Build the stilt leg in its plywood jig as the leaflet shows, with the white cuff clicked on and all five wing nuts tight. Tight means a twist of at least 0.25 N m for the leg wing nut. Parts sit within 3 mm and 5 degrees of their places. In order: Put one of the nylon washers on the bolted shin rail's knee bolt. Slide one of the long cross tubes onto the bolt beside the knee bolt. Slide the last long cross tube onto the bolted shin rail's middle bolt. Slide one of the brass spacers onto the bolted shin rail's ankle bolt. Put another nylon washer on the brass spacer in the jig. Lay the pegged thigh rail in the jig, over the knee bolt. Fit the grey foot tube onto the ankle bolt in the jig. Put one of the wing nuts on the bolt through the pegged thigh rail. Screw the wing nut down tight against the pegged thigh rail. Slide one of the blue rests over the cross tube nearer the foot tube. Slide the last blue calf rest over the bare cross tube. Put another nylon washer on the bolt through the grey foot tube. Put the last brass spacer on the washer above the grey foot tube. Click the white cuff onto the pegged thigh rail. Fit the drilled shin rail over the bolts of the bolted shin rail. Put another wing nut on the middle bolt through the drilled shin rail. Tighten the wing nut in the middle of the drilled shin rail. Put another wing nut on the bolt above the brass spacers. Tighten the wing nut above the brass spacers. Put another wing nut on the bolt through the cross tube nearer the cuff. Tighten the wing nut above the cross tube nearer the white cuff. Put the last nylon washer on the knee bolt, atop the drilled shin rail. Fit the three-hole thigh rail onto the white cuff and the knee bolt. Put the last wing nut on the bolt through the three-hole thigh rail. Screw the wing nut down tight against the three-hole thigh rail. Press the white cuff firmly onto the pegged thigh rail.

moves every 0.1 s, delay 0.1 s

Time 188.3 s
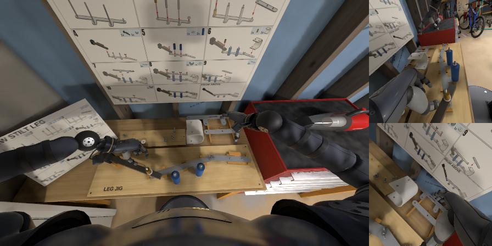C554 R552630336492600501474497596096t515476616i521615618m504617619r488618615l472614594e626586258 L447638301523593473419503441022t515479625i515428626m507457571r490460562l478460556e363566250

R456518522500508499500i500502499m500501500l500499502e455540533 L474466530504490503500r500500502
R457518522500508499500e454533531 L476469529503491503500r500500502
R457518522501508499500i500501500l500501500e453528527 L477472527503492503500r500500502l501500501
R459519520501508499500l500501499e454522523 L480478523503493503500r500500502
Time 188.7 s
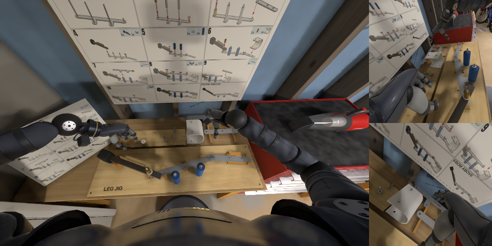C554 R533638346493600502486497599096t515477617i521617617m504617619r488618615l472614595e607604272 L436624314522596482428503430022t515479625i515427626m506457574r490460564l478460558e361560246

R463518518501506499500 L485487518
R470516515501504500500 L491494512501498501500l500501501
R479514511500503500500l500501499
R489509506500502500500
